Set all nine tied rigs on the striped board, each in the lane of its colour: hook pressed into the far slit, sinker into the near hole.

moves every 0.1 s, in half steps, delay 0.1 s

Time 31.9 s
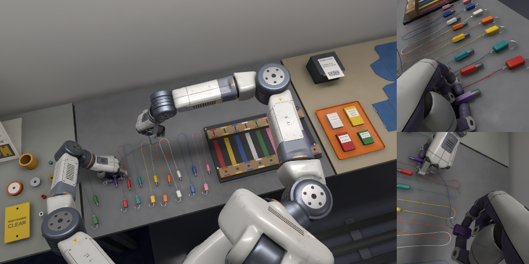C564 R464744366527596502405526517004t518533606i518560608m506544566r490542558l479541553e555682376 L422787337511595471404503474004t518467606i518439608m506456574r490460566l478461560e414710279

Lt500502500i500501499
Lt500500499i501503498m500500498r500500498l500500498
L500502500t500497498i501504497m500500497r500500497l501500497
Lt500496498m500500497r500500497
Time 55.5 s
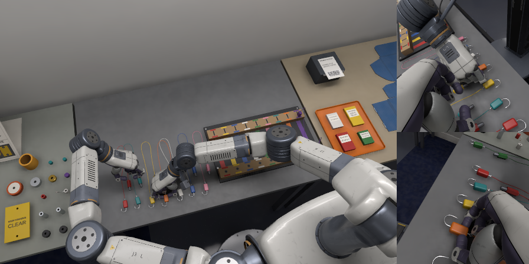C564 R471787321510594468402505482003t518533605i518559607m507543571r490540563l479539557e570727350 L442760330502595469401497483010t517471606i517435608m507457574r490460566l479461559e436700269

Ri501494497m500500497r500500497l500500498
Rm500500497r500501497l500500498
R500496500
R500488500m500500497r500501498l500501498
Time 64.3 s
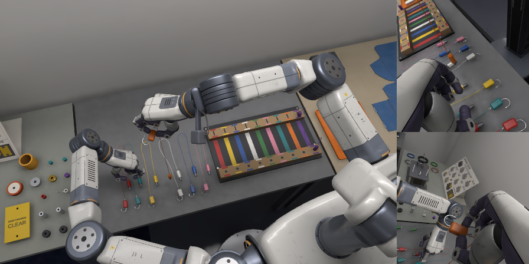C564 R473670331472596490406475521004t517533606i518559608m507544563r489543556l478542551e580659366 L442760330502595469401497483010t517471606i517435608m507457574r490460566l479461559e436700269

R495498511505504489500e494468483
R495500511506504487500e493468481
R495504511506502487500e491468479
R496508513504502487500e493474481
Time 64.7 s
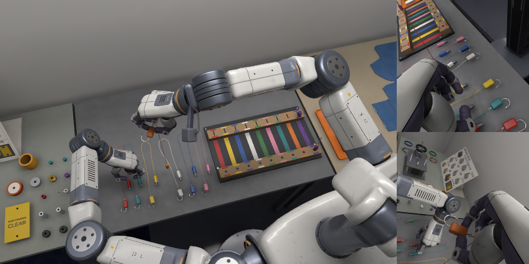C564 R473670333480598494404482523004t517533606i518559608m507544563r489543556l478542551e579653362 L442760330502595469401497483010t517471606i517435608m507457574r490460566l479461559e436699269

R494516519504504487500e496478484
R495526523505504489500e496478486
R496534531505504489500e498480488
R495538539504504487500e498484488
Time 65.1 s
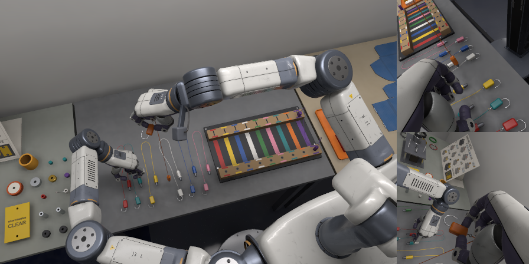C564 R472673337489599498404490525004t517533606i518559608m507544563r489543556l478542551e577648359 L442760330502595469401497483010t517471606i517435608m507457574r490460566l479461559e436699269

R494534547506504487500e494486487
R493528553506504487500e489498491
R494522559505504489500e483510496
R494520559504504487500e479516495
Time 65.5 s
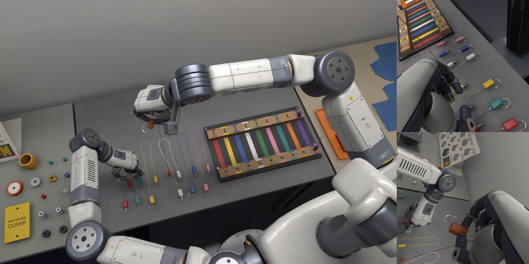C564 R471680346497600502404497527004t517533606i518559608m507544563r489543556l478542551e576645357 L442760330502595469401497483010t517471606i517435608m507457574r490460566l479461559e436699269

R494524559504504487500e479516493
R493526557506504487500t501504499i502493495e477524495
R495532553507504489500t501503499
R500538548505504489500t501505498i502492495
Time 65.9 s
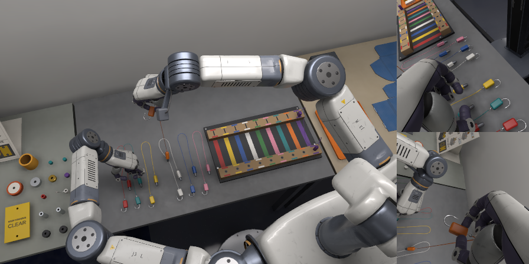C564 R470685358506600505405505530004t517533606i518559608m507544563r489543556l478542551e572649356 L442760330502595469401497483010t517471606i517435608m507457574r490460566l479461559e436700269

R512548545504504487500t501504499i501493496
R525558537506504487500
R542568531506504487500
R558574525504504487500
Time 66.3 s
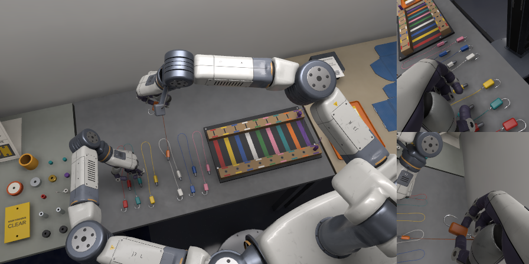C564 R472694367515599508406512532004t518532607i519559607m507544563r489543556l478542551e570654357 L442760330502595469401497483010t517471606i517435608m507457574r490460566l479461559e436700269

R567578521504504487500e546534546
R569580519505504489500e548534544
R569582519504504487500
R569580519504502487500t500505498
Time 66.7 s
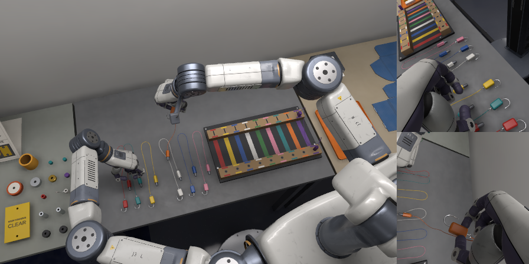C564 R485710371523597511408518535005t518532607i519559607m507544563r489543556l478542551e579660366 L442760330502595469401497483010t517471606i517435608m507457574r490460566l479461559e436700269

R569580517504502487500t500504498
R569582517504504487500
R569582519504504487500e535518520
R569580519504504487500
